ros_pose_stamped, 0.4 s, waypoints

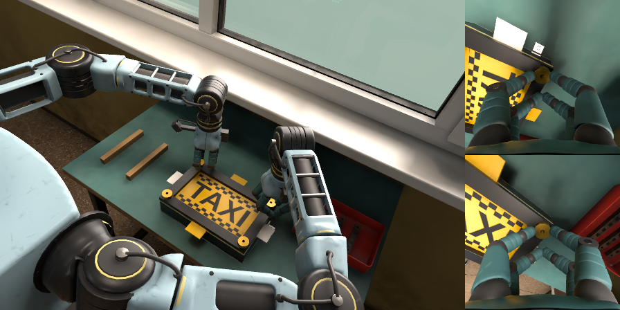R 465 -301 78, 0 0 -100, 62 -79 0, 19, tips 19 -17 130, 19 18 131, -19 5 126, -19 -5 126. L 486 -85 77, 0 0 -100, 90 43 0, 19, tips 19 17 131, 19 -18 131, -19 -6 127, -19 6 127. Base. Camera -11 -420 731, 62 32 -72, 55 -83 10
right_pose: {position: {x: 0.4648, y: -0.3008, z: 0.0778}, orientation: {x: 0.946, y: 0.325, z: -0.002, w: 0.000}}
right_gripper: {position: 0.0188}
right_thumb: {thumb_x: 0.0185, thumb_y: -0.0174, thumb_z: 0.1296}
right_index: {index_x: 0.0186, index_y: 0.0177, index_z: 0.1306}
right_middle: {middle_x: -0.0186, middle_y: 0.0055, middle_z: 0.1259}
right_ring: {ring_x: -0.0186, ring_y: -0.0054, ring_z: 0.1257}
left_pose: {position: {x: 0.4862, y: -0.0847, z: 0.0772}, orientation: {x: -0.534, y: -0.846, z: 0.000, w: 0.002}}
left_gripper: {position: 0.0194}
left_thumb: {thumb_x: 0.0185, thumb_y: 0.0172, thumb_z: 0.1305}
left_index: {index_x: 0.0186, index_y: -0.0184, index_z: 0.1306}
left_middle: {middle_x: -0.0186, middle_y: -0.0055, middle_z: 0.1268}
left_ring: {ring_x: -0.0186, ring_y: 0.0061, ring_z: 0.1267}
base: {forward: 0.0000, left: 0.0000, turn_left: 0.000}

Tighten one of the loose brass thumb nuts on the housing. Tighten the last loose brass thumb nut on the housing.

right_pose: {position: {x: 0.4621, y: -0.2821, z: 0.0790}, orientation: {x: 0.978, y: -0.208, z: 0.001, w: 0.002}}
right_gripper: {position: 0.0044}
right_thumb: {thumb_x: 0.0188, thumb_y: -0.0057, thumb_z: 0.1257}
right_index: {index_x: 0.0186, index_y: -0.0039, index_z: 0.1216}
right_middle: {middle_x: -0.0186, middle_y: -0.0021, middle_z: 0.1224}
right_ring: {ring_x: -0.0186, ring_y: 0.0021, ring_z: 0.1222}
left_pose: {position: {x: 0.4669, y: -0.0826, z: 0.0776}, orientation: {x: -0.891, y: -0.455, z: 0.000, w: 0.000}}
left_gripper: {position: 0.0059}
left_thumb: {thumb_x: 0.0185, thumb_y: 0.0131, thumb_z: 0.1297}
left_index: {index_x: 0.0186, index_y: -0.0116, index_z: 0.1288}
left_middle: {middle_x: -0.0186, middle_y: -0.0107, middle_z: 0.1292}
left_ring: {ring_x: -0.0186, ring_y: 0.0113, ring_z: 0.1290}
base: {forward: 0.0000, left: -0.0001, turn_left: 0.000}
